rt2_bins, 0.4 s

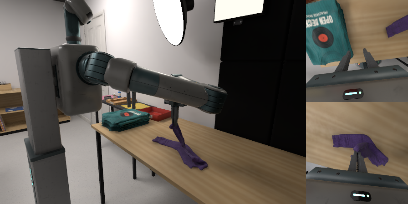R 524 -211 155, 0 0 -100, 18 -98 0, 4. L 465 161 198, 0 0 -100, 0 -100 0, 51. Base. Camera -214 -867 512, 64 74 -22, 76 -65 0

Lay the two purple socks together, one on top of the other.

0 127 150 108 127 128 123 248 128 128 128 128 128 128 154 128 128 128
